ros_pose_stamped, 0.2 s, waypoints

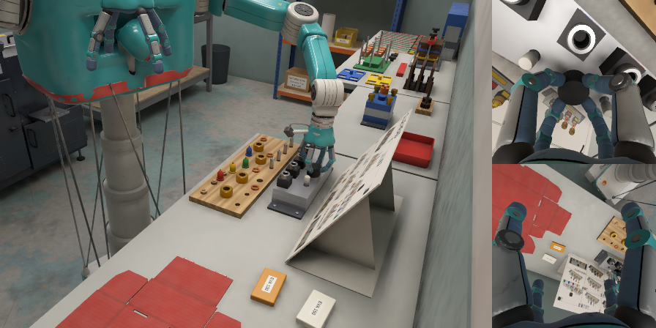R 417 -199 1242, 0 0 -100, 0 100 0, 126, tips 0 -73 123, 72 0 123, 0 72 123, -72 0 123. L 516 289 881, 0 -1 -100, -99 -13 0, 31, tips 0 22 122, 23 0 122, 0 -23 123, -22 0 122. Base. Camera 1009 -571 1434, -57 65 -50, 73 68 6
right_pose: {position: {x: 0.4167, y: -0.1990, z: 1.2415}, orientation: {x: 0.000, y: -1.000, z: 0.000, w: 0.001}}
right_gripper: {position: 0.1261}
right_thumb: {thumb_x: 0.0000, thumb_y: -0.0725, thumb_z: 0.1232}
right_index: {index_x: 0.0724, index_y: 0.0000, index_z: 0.1233}
right_middle: {middle_x: 0.0000, middle_y: 0.0724, middle_z: 0.1233}
right_ring: {ring_x: -0.0724, ring_y: 0.0000, ring_z: 0.1233}
left_pose: {position: {x: 0.5162, y: 0.2885, z: 0.8809}, orientation: {x: 0.752, y: -0.659, z: 0.002, w: 0.002}}
left_gripper: {position: 0.0315}
left_thumb: {thumb_x: 0.0000, thumb_y: 0.0220, thumb_z: 0.1221}
left_index: {index_x: 0.0228, index_y: 0.0000, index_z: 0.1224}
left_middle: {middle_x: 0.0000, middle_y: -0.0229, middle_z: 0.1226}
left_ring: {ring_x: -0.0220, ring_y: 0.0000, ring_z: 0.1222}
base: {forward: 0.0000, left: 0.0000, turn_left: 0.000}

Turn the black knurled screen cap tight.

right_pose: {position: {x: 0.4168, y: -0.1989, z: 1.2416}, orientation: {x: 0.000, y: -1.000, z: 0.000, w: 0.001}}
left_pose: {position: {x: 0.5162, y: 0.2878, z: 0.8812}, orientation: {x: 0.767, y: -0.642, z: 0.002, w: 0.003}}
left_gripper: {position: 0.0172}
left_thumb: {thumb_x: 0.0000, thumb_y: 0.0087, thumb_z: 0.1157}
left_index: {index_x: 0.0018, index_y: 0.0015, index_z: 0.1119}
left_middle: {middle_x: 0.0000, middle_y: -0.0019, middle_z: 0.1126}
left_ring: {ring_x: -0.0020, ring_y: 0.0015, ring_z: 0.1127}
base: {forward: 0.0007, left: 0.0000, turn_left: -0.001}
